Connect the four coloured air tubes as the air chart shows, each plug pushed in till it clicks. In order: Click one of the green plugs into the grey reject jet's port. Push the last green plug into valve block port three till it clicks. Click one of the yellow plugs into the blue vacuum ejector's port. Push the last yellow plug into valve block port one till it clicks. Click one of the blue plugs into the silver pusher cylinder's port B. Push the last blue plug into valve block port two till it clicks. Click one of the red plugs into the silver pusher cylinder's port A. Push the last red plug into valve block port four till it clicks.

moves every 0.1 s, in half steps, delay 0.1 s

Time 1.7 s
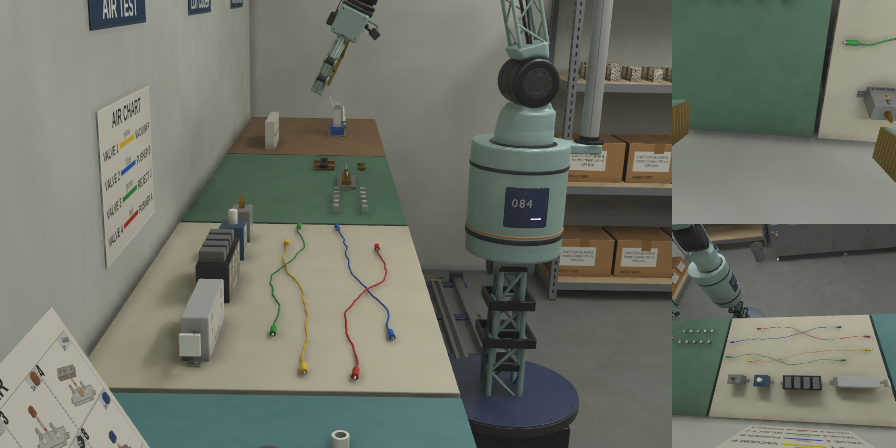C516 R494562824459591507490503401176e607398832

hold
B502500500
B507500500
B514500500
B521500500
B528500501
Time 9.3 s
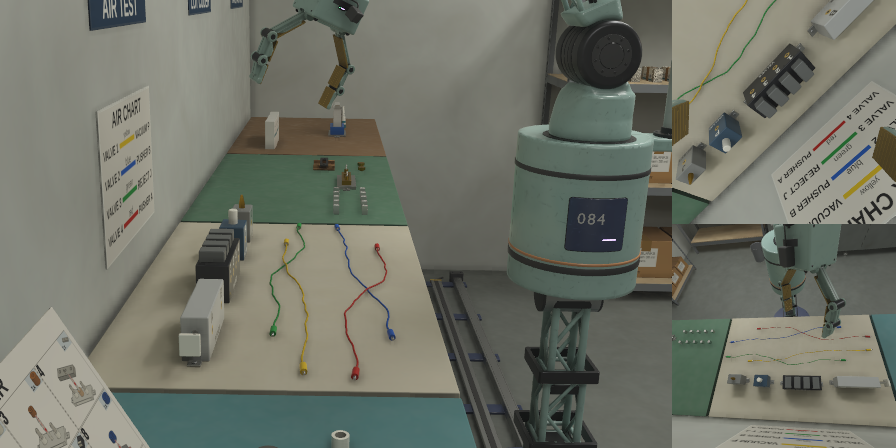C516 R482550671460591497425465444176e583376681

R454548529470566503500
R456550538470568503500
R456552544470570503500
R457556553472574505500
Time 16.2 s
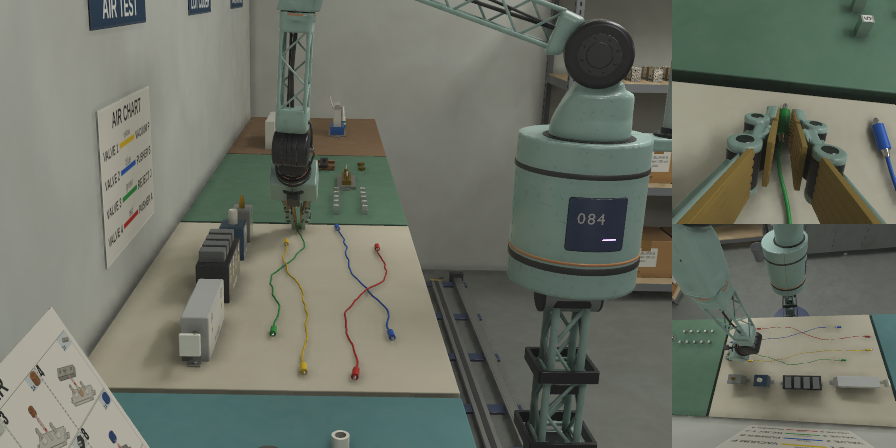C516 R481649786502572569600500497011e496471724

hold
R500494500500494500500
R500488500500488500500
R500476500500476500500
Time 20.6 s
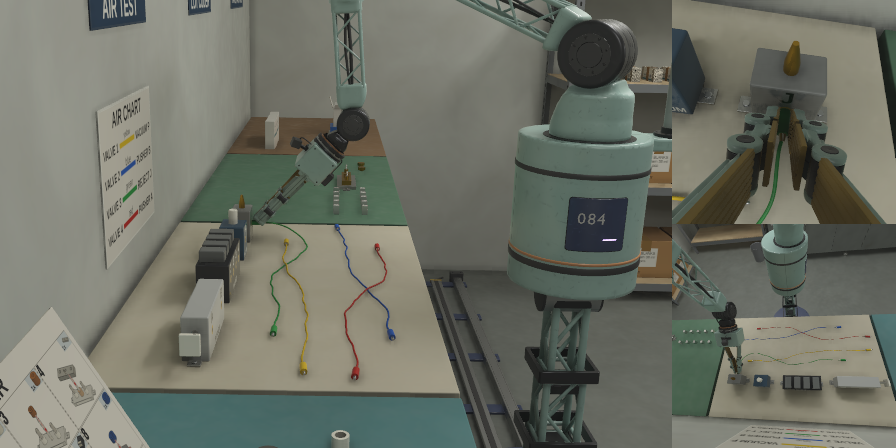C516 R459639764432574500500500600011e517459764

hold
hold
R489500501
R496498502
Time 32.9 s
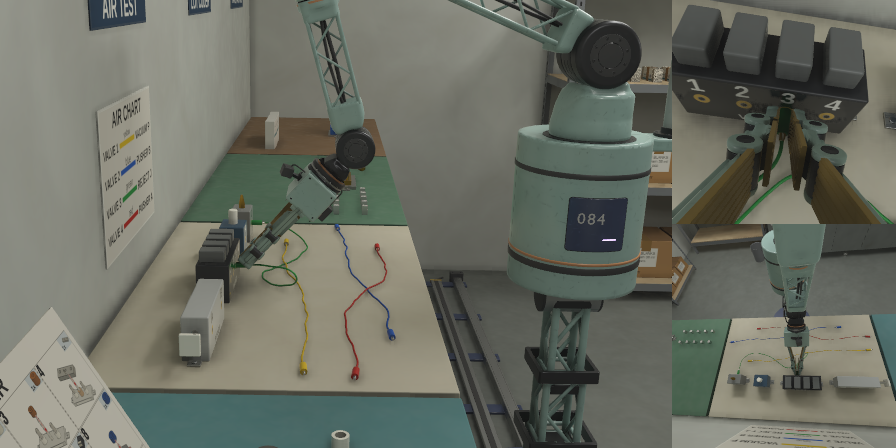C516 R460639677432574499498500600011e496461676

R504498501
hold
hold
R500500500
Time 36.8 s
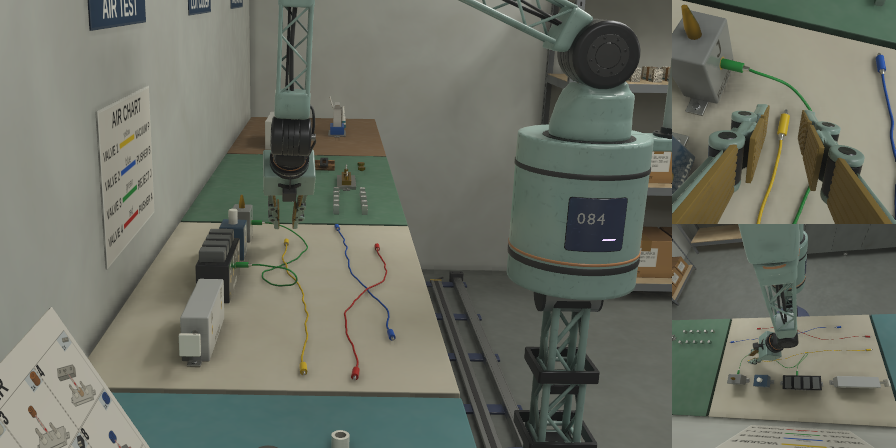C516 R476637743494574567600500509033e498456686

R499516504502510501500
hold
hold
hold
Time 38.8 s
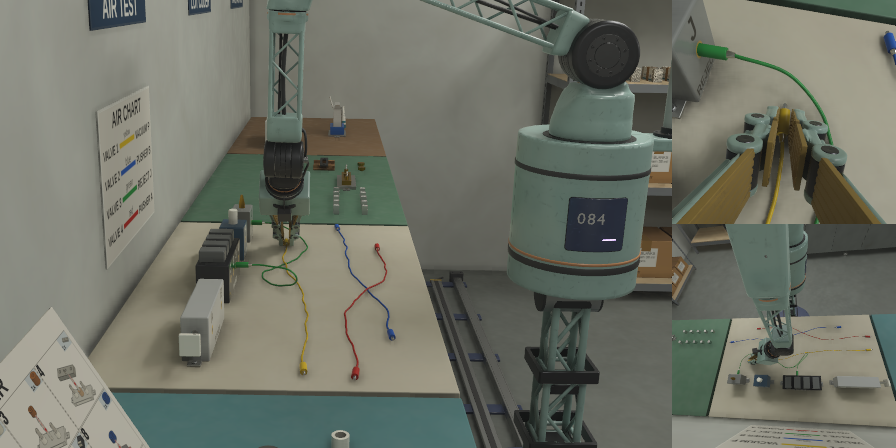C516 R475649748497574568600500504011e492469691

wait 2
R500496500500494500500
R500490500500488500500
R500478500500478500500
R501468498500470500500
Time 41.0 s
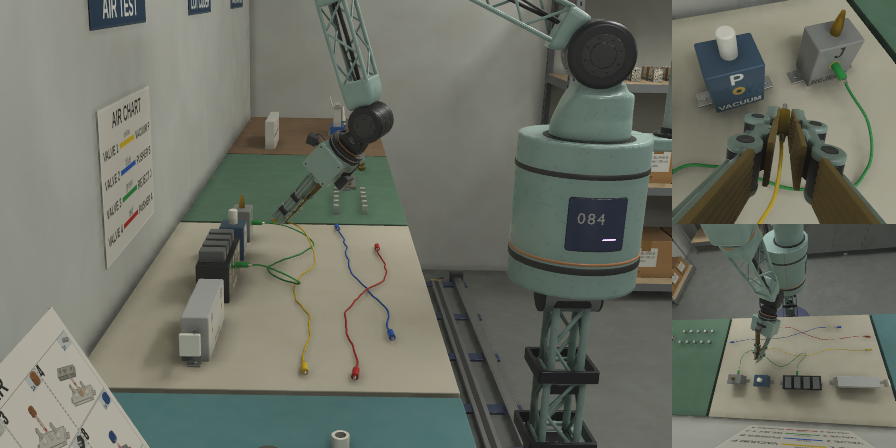C516 R475630731439573530543499590011e501453709

R481530486497460500500
R481532491497460500500
R483528496497464500500
R484524500497468500500
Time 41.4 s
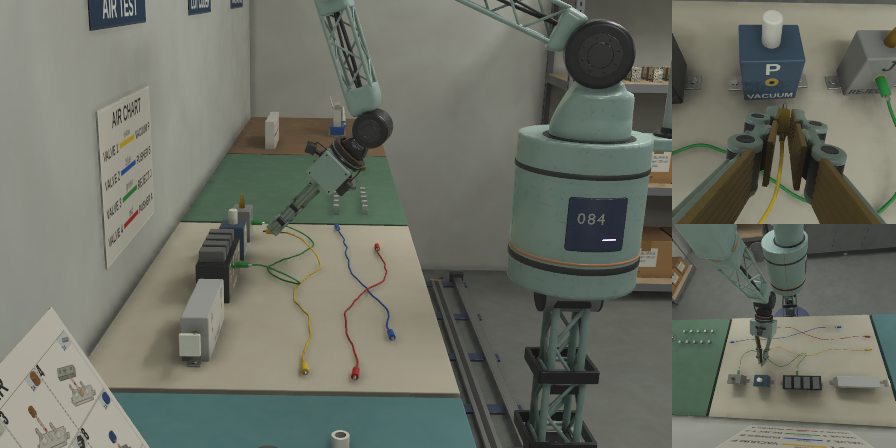C516 R472635727434574513518499598011e501458722

R489518504497478500500
R490510505497486500500
R495506503
R499502502500498500500
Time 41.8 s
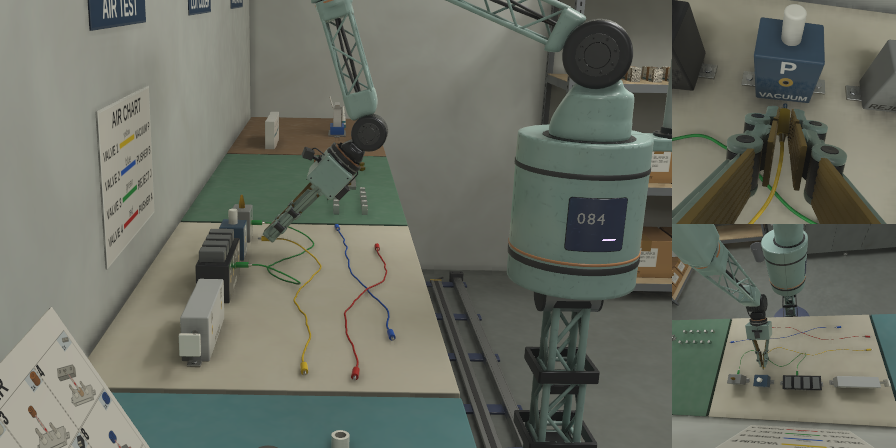C516 R469639726432574501502500600011e502461733

hold
hold
R492500501
R483500501
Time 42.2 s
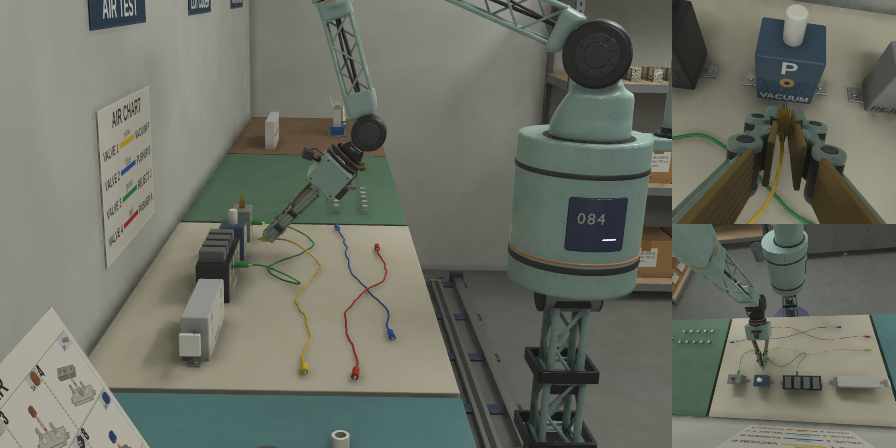C516 R469639727432574500501500600011e502461734

R476500500
R473498500
R474500499
R480500499
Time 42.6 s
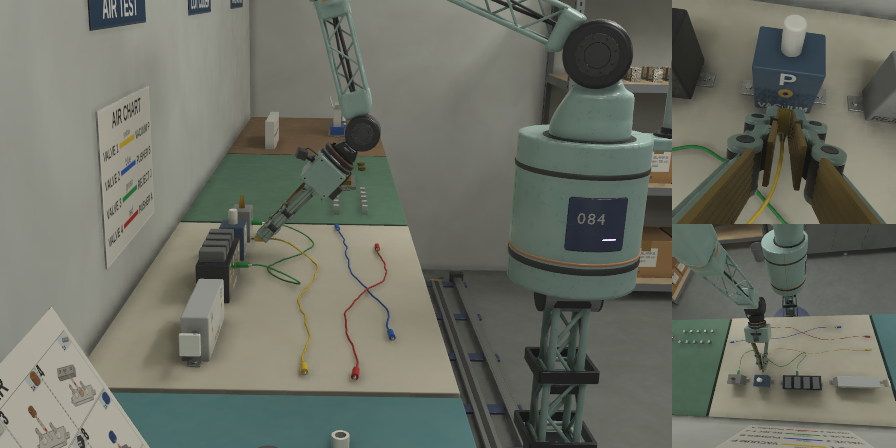C516 R465639727432574500501500600011e502461733

R483500498
R484500500
R480500501
R476500500
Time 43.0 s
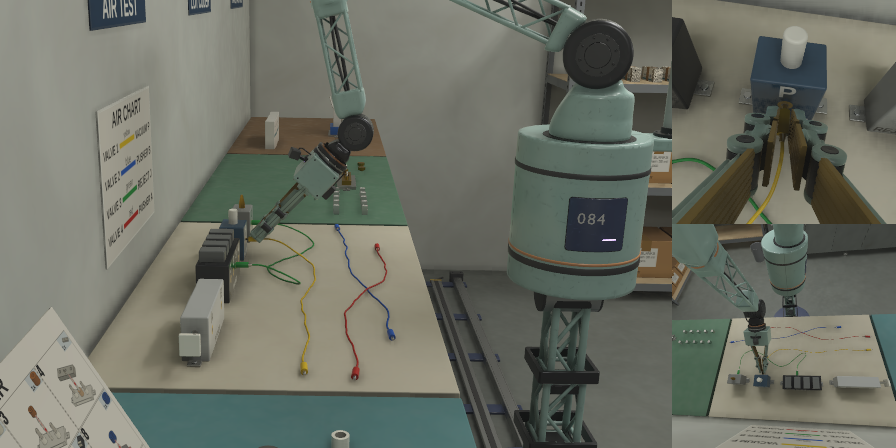C516 R461639726433574500500500600011e502460731

R476500500
R476500500
R480500501
hold
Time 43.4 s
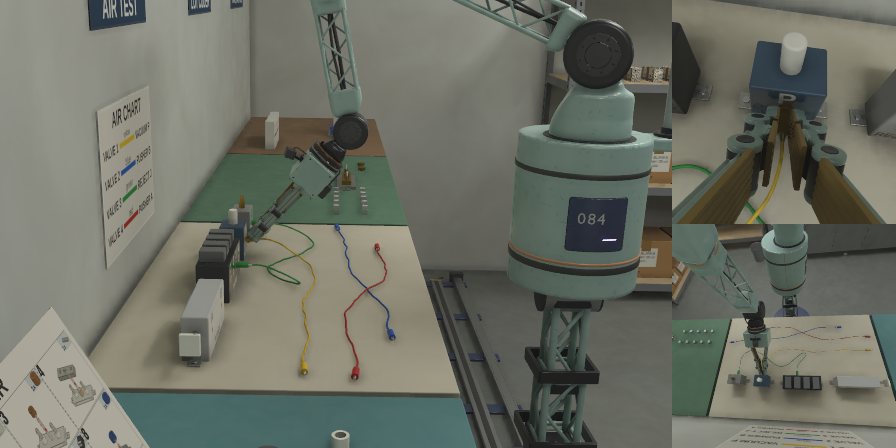C516 R459639726434575500501500600011e503459730

hold
R489500501
R496498502
R502498501
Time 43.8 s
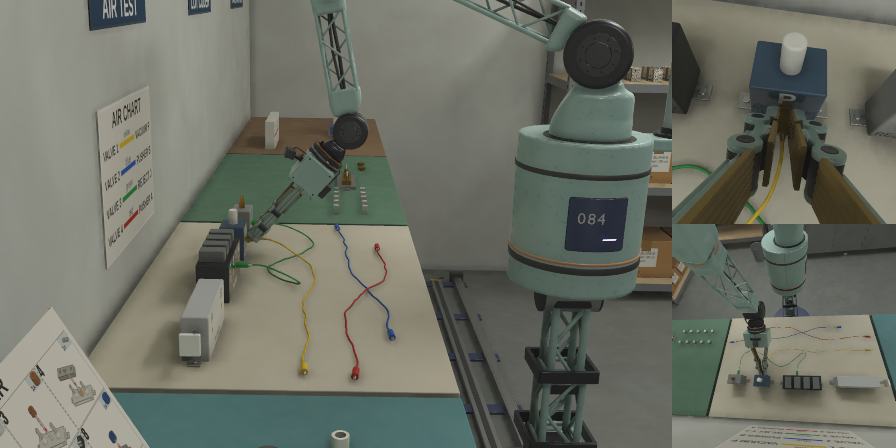C516 R459639726434575500501500600011e503458730

R504498501
hold
R504498501
hold
hold
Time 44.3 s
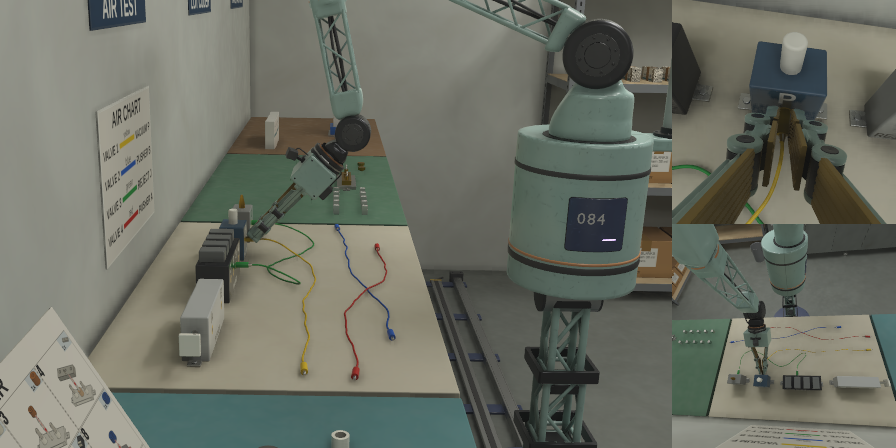C516 R459639726432574500500500600011e502460731

R500500500
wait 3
R500500500500500500522
hold
hold
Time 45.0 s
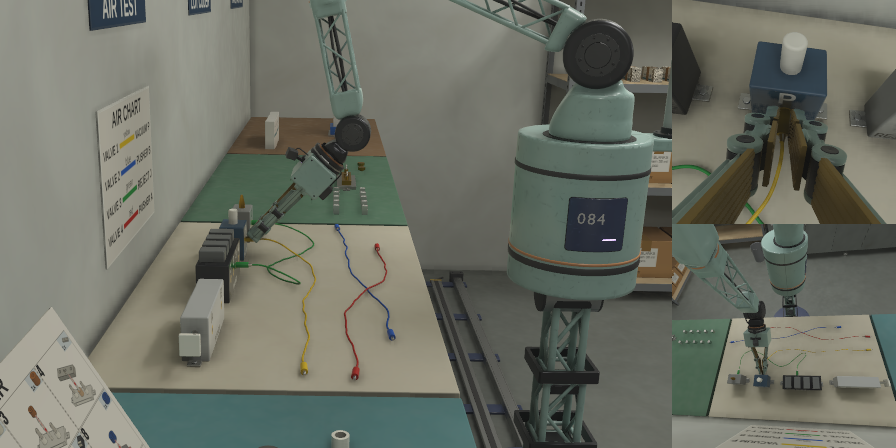C516 R459639726432574500500500600011e502460731

hold
hold
hold
R503494500500498500500
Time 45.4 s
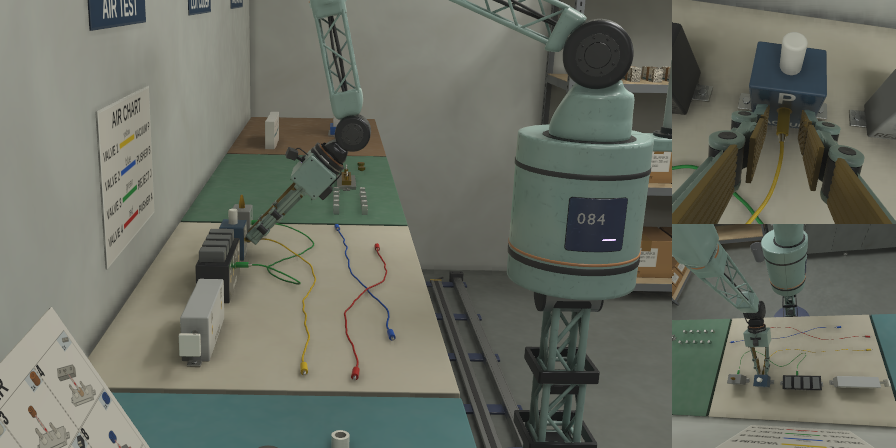C516 R459639726432574500500500600033e502460731

R511480499500494500500
R522464487500488500500
R533452459500478500500
R537452427500470500500
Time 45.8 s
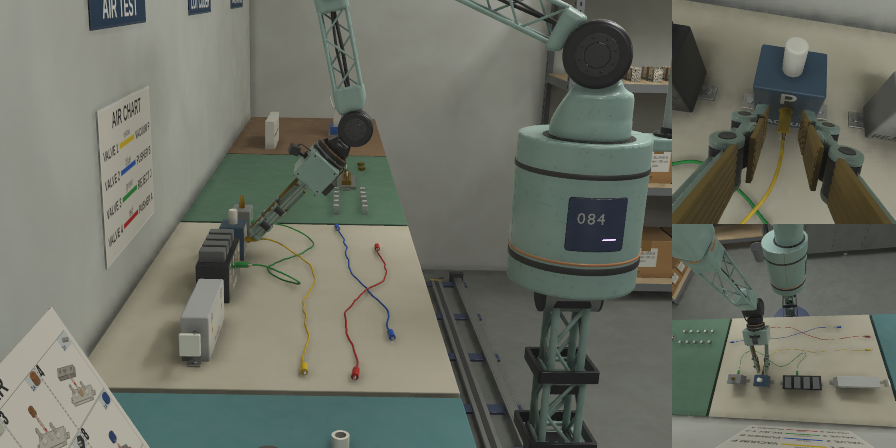C516 R462636725432574498496500600033e504456732

R539462404499466502500
R535474390499464502500
R532486382497462500500
R530490380497462500500
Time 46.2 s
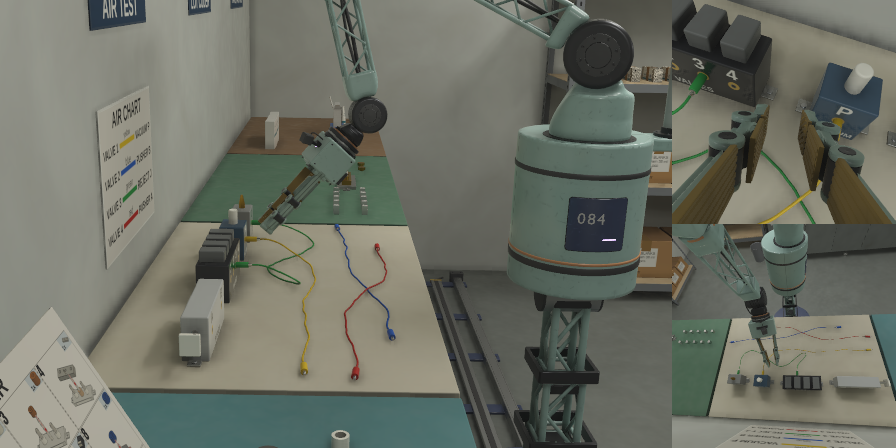C516 R469627708434573484475499597033e507449726

R527494380497460500500
R526496382497460500500
R526498382496462499500
R526498379496462499500
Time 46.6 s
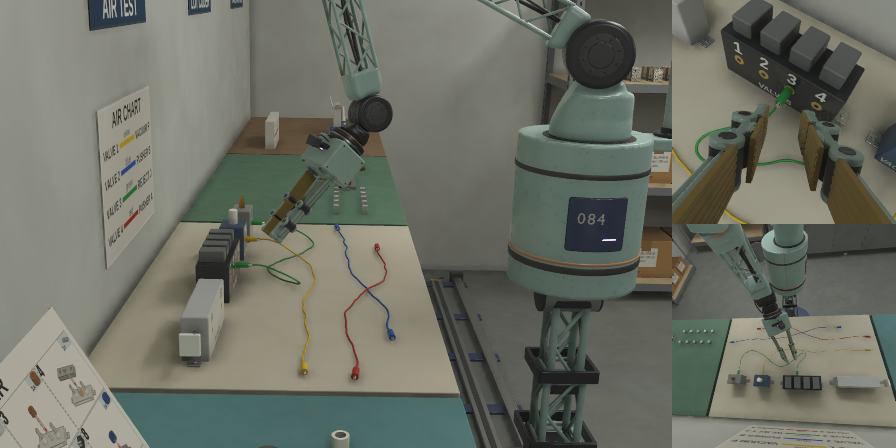C516 R475626684440573468451498587033e505447714

R524500378496462499500
R523502379497462500500
R523504382497462500500
R523504382497462500500
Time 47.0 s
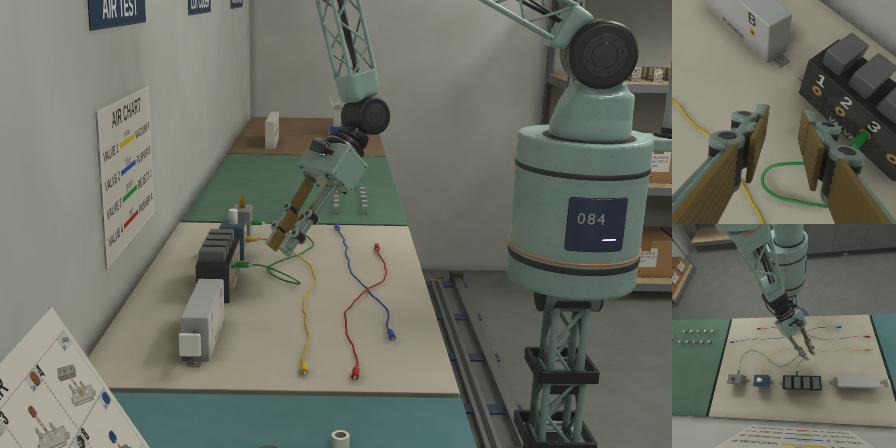C516 R480626659450573454431499573033e503447699

R523504379497462497500
R523506379498462499500
R522508381497462500500
R522510381497462500500
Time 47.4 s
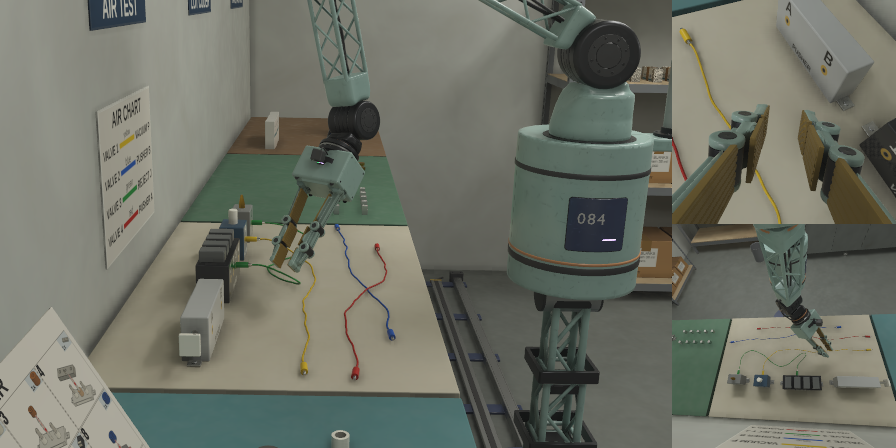C516 R485626635464574443415499553033e503447682

R522512381498462499500
R520514380498464499500
R519516381497464500500
R517518383497464500500
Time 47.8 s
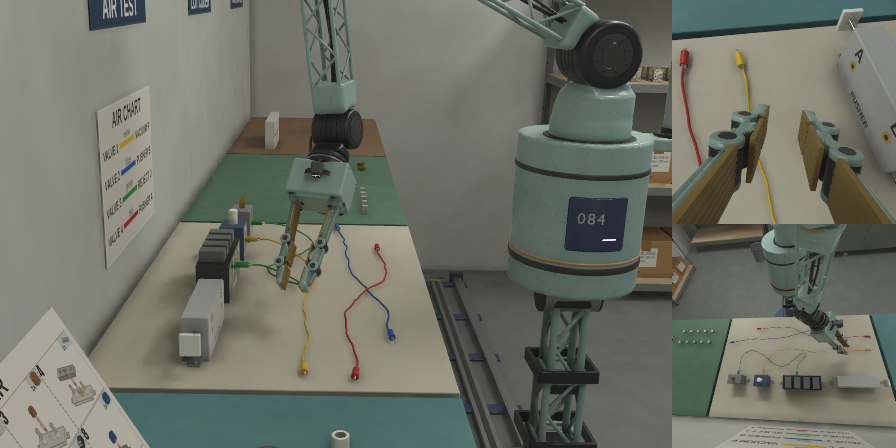C516 R489629610480574436404499530033e504448664

R519524384497464500500
R518528391497466500500
R515534407498470499500
R511534430497476500500
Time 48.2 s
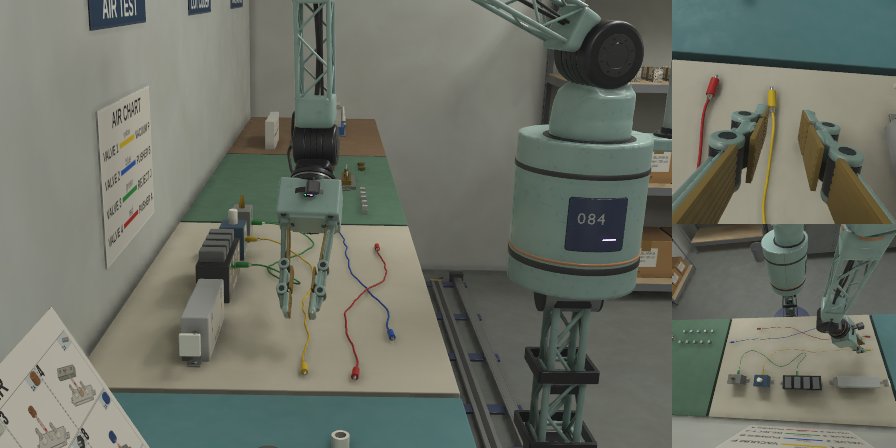C516 R493633587496573432400500505033e505454647

R507532458497484500500
R502524483497492500500
R500510494
R500504497499500502500
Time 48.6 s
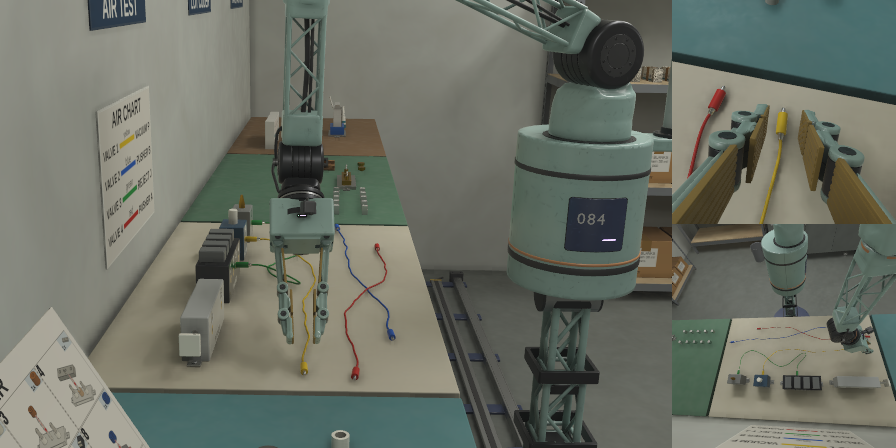C516 R494639577506573432400500492033e504461639

hold
R500500500
R500502500500500500494
R500508494
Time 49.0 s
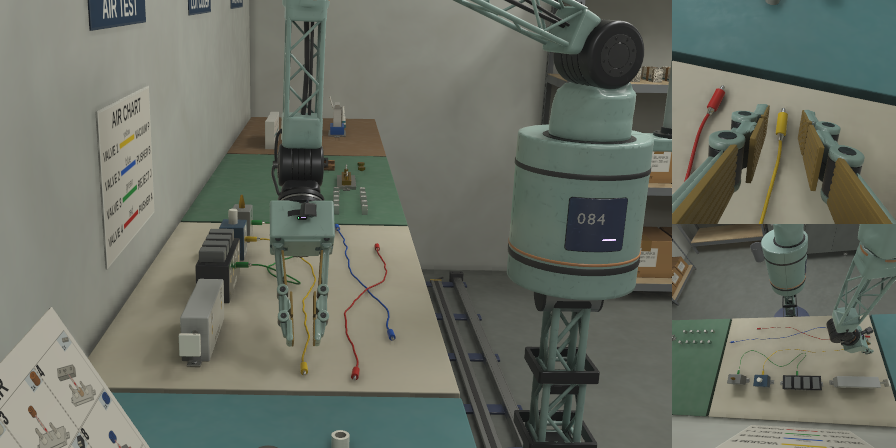C516 R494640577505573432400500492033e504461639

R502516489
R502526483
R502530486500498500500
R501532490
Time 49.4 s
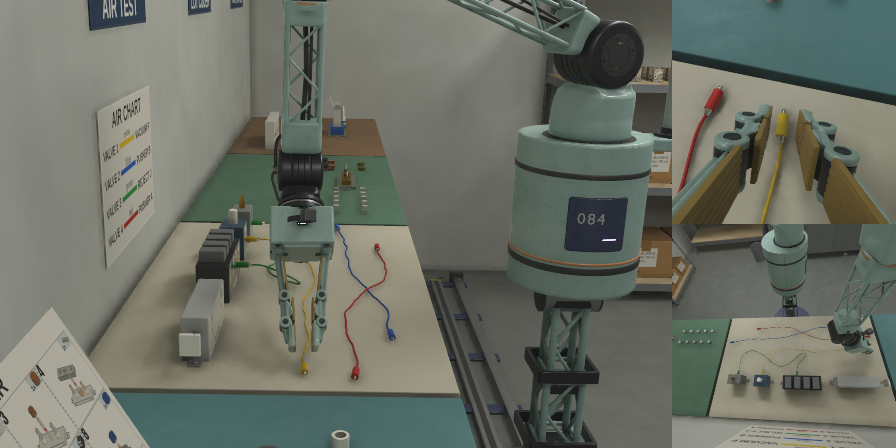C516 R495643575506573432400500492027e503464637

R500528494
R500518497
R500510500
R500504500
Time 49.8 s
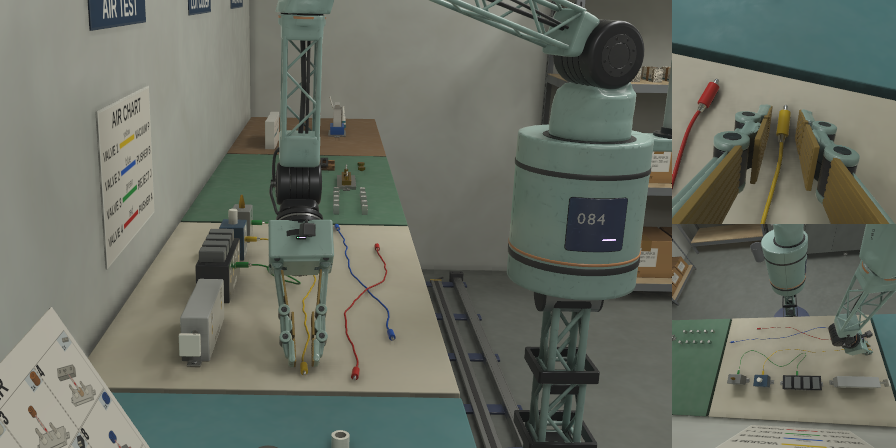C516 R495648573507573432400500490027e501470635

hold
hold
R500502500500500500490
R500502500500500500490
R500502500500500500490
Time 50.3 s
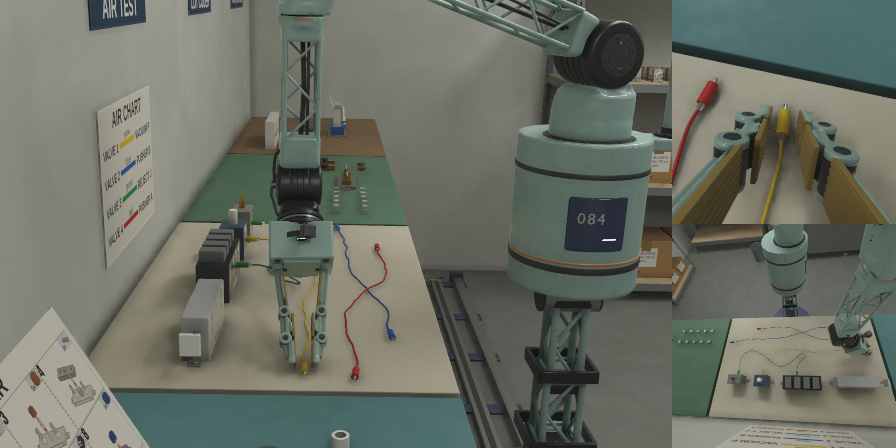C516 R495649573506573432400500491027e501470635

R500502500500500500478
hold
hold
hold
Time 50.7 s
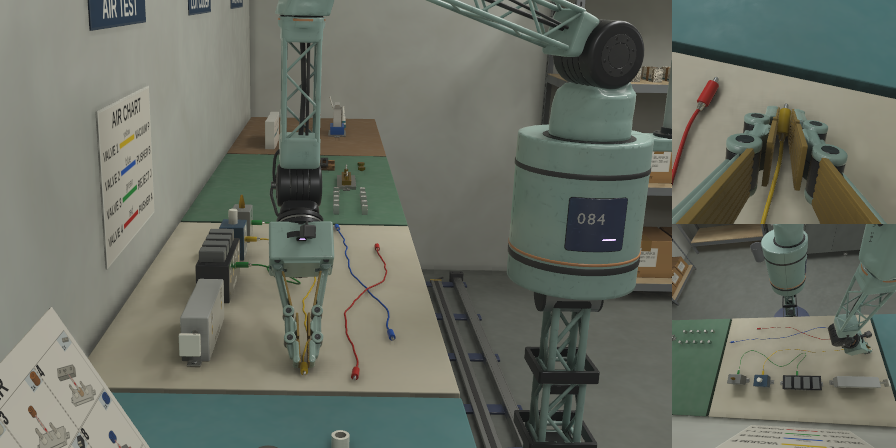C516 R495649573506572431400500491012e501470635

hold
hold
hold
R500490500500506500500
R499476504500512500500
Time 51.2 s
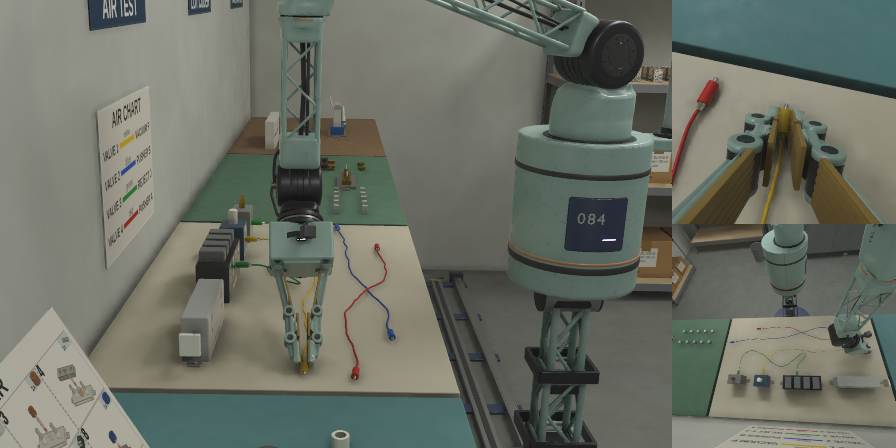C516 R495649573506573431400500491011e501470635

R496454517502524501500
R494440532502532501500
R491440550500538500500
R487450563500540500500
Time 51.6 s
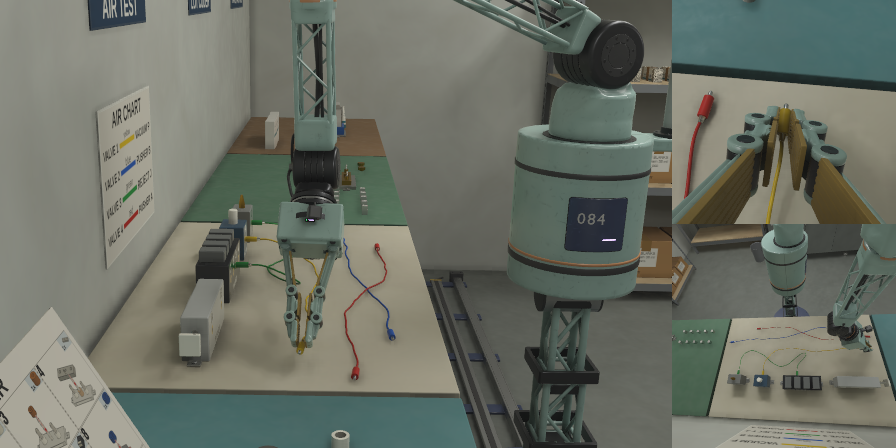C516 R494639578493573432400499510011e504461637

R484464573498540499500
R483470578498540499500
R483478581500540500500
R483484581502540501500
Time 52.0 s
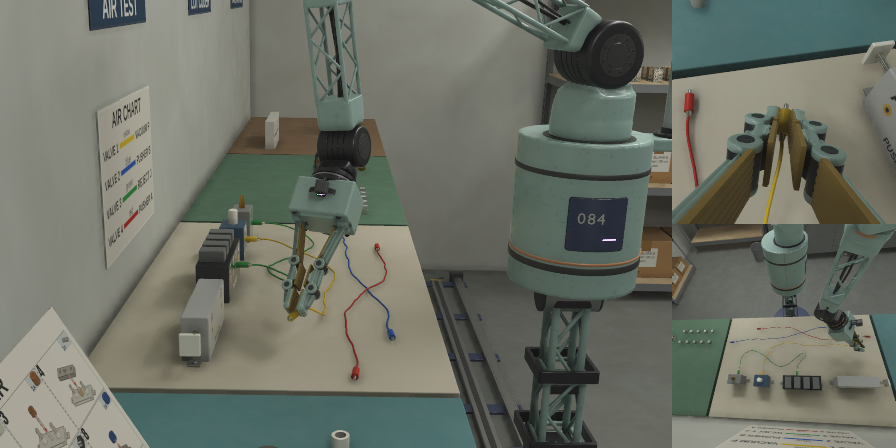C516 R491631593474572436407500538011e506453644

R483488581502542501500
R482490582500544500500
R482494582500542500500
R480498584503542500500
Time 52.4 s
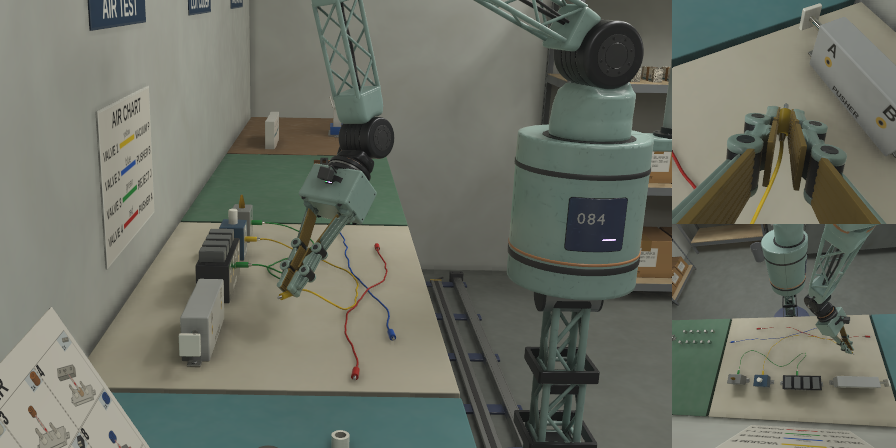C516 R487629610457572445422501562011e505451651

R479500582503544500500
R479502579502544501500
R476506580503544503500
R474510581503544503500
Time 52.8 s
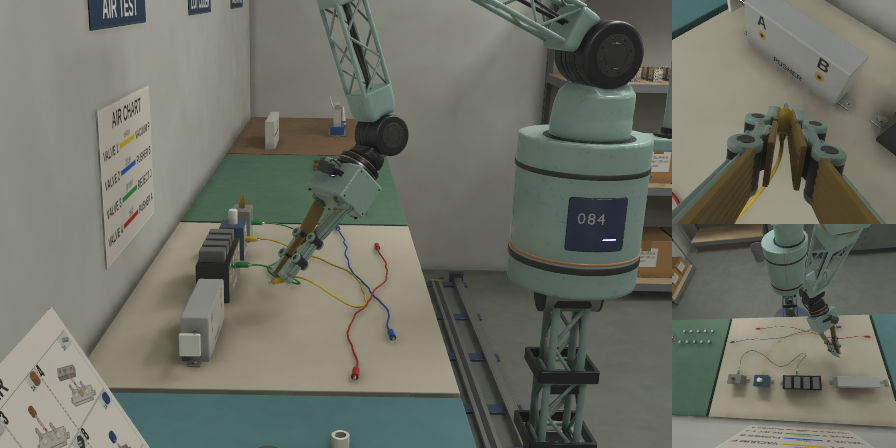C516 R483628627444572460443501582011e504452655

R473512580504544501500
R473516577503544500500
R468522573503544500500
R466528569503544503500
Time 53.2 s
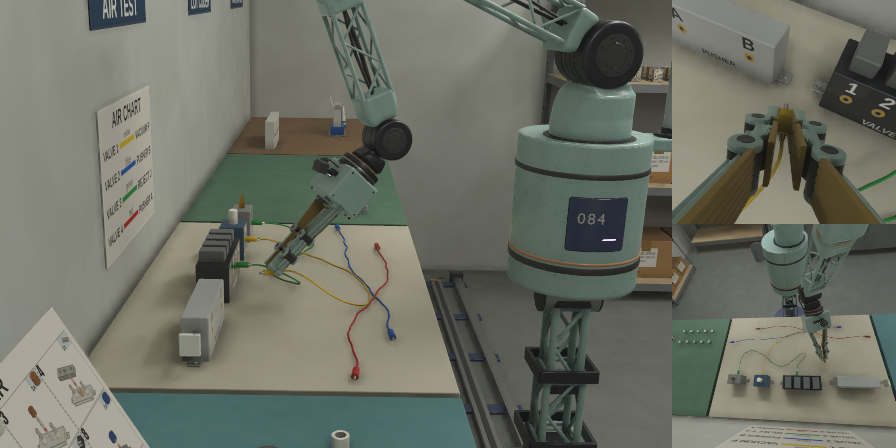C516 R478631644435573478469502595011e502455655

R466534555503540503500
R467534538504534501500
R474530517503524500500
R483520504503516500500
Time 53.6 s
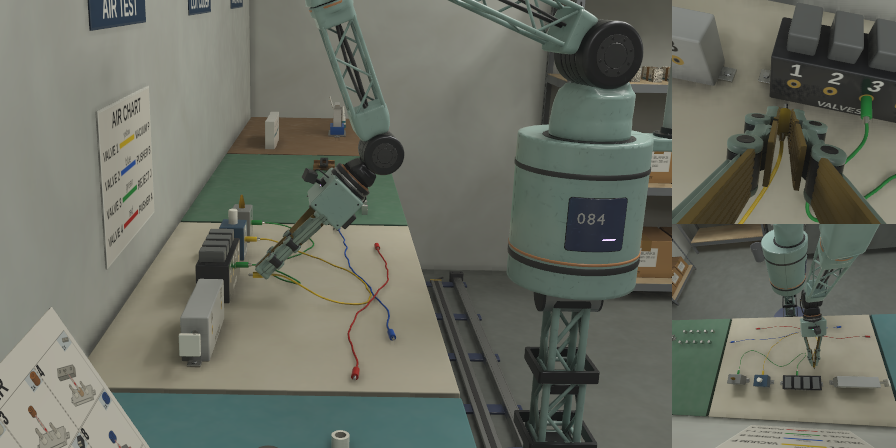C516 R471637655431572495493501600011e500462652

R491510498
hold
hold
hold
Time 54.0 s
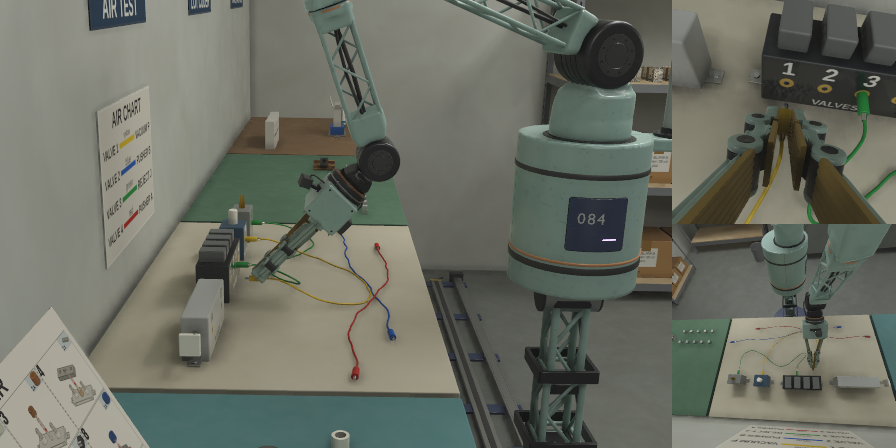C516 R470639655431572499498500600011e500463648

hold
R498502499
hold
hold
hold
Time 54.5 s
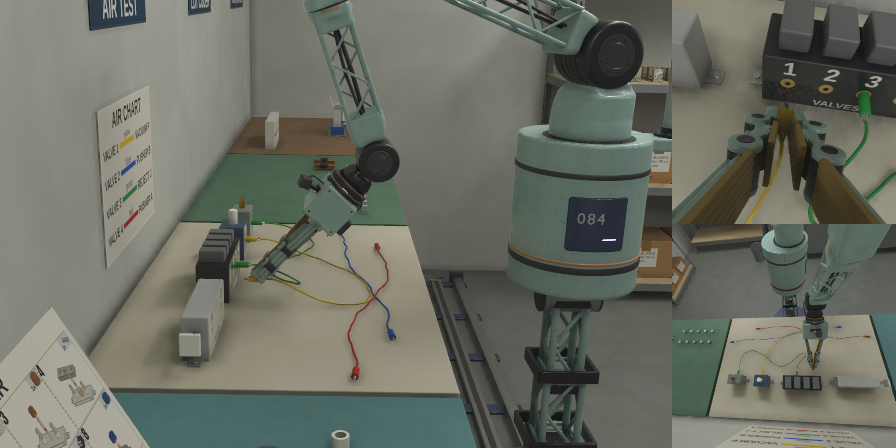C516 R470639654431572499498500600011e500464648

R491498498
R483498498
R476498497
R474498499
R477500499
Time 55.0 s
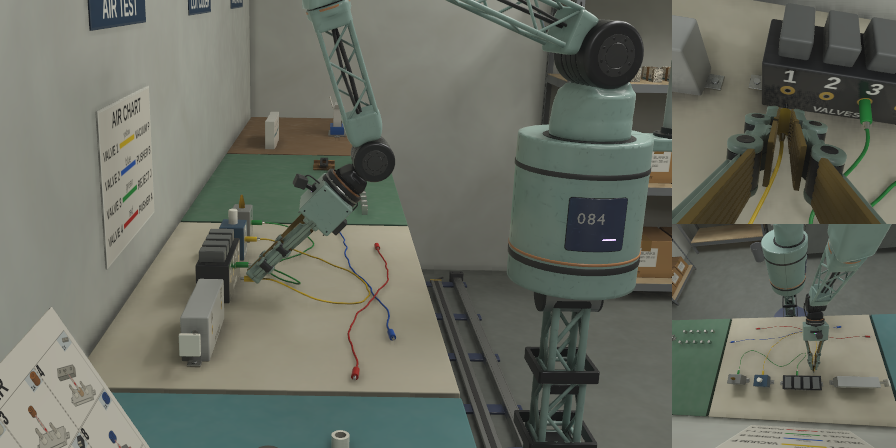C516 R467639654431572499498500600011e500463648

R479500500
R483500501
R483498501
R482498500
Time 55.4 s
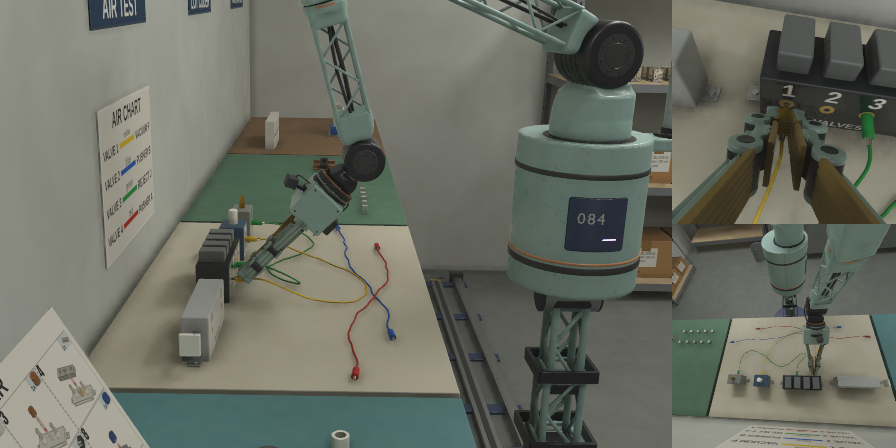C516 R462639654431573499498500600011e500462650

R476498500
R474500499
R474500499
R480500499
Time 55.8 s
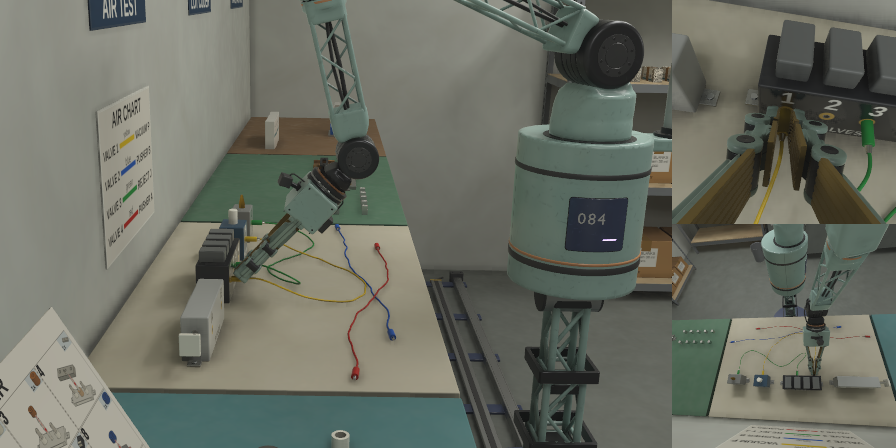C516 R460639654433574499498500600011e501460651

hold
hold
R487498499
R496498499
R500498500
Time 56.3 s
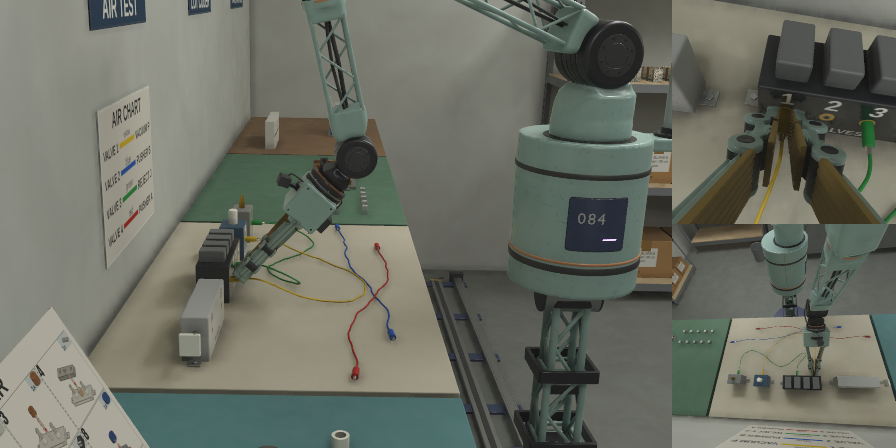C516 R460639654433574499498500600011e501460651

R503498500
R503498500
hold
hold
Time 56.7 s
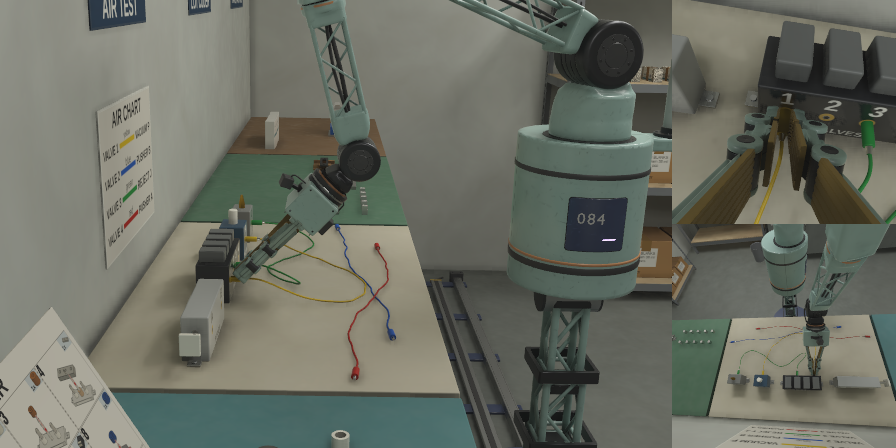C516 R460639654431572499498500600011e500461650

R500500500
hold
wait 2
R500500500500500500523
hold
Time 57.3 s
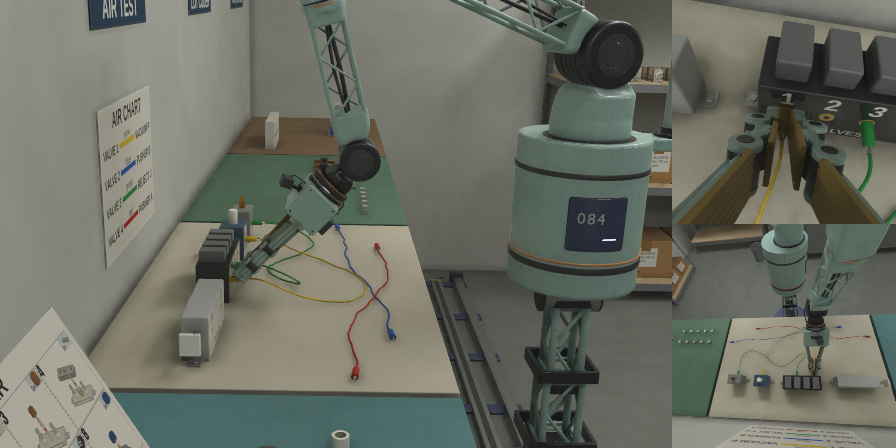C516 R460639654431572499498500600011e500461650

hold
hold
hold
hold
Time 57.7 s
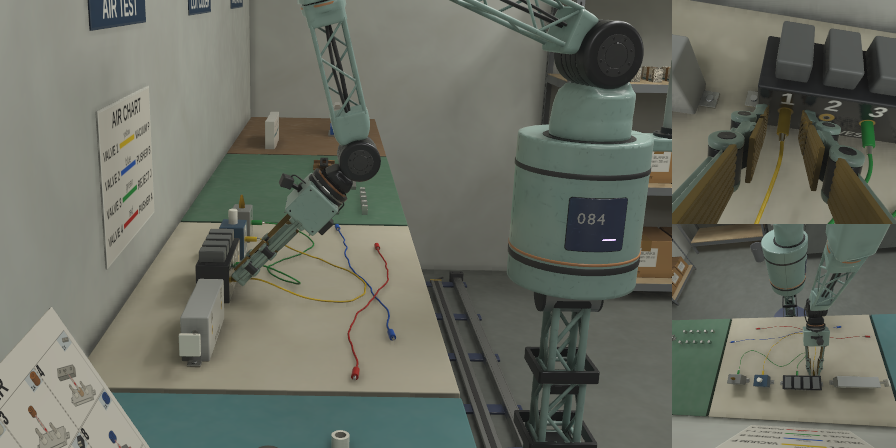C516 R460639654431572499498500600034e500461650

R503496500500498500500
R508486499500494500500
R517474499500486500500
R528460495498476499500
